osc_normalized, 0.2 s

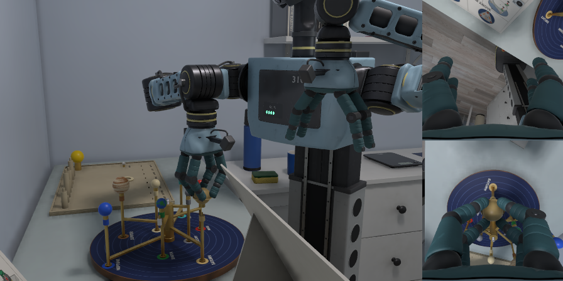R 465 40 177, 0 0 -100, 100 -10 0, 10, tips 19 -13 131, 19 14 131, -19 13 131, -19 -12 131. L 371 263 307, 0 0 -100, 0 -100 0, 112, tips 19 66 131, 19 -66 131, -19 -66 131, -19 66 131. Base. Camera 1007 615 448, -69 -70 -21, -71 70 0

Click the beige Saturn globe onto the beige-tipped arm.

[-0.001, -0.005, -0.008, 0.000, 0.000, 0.000, 1.00, 0.000, 0.000, 0.000, 0.000, 0.000, 0.000, 0.000, 0.000, 0.000, 0.000, 0.000, 0.000, 0.000, 0.000, 0.000, 0.000, 0.000, 0.000, -1.00, 0.000, 0.000, 0.000, 0.000, 0.000, 0.000, 0.000, 0.000, 0.000, 0.000, 0.000, 0.000, 0.000, 0.000, 0.000]
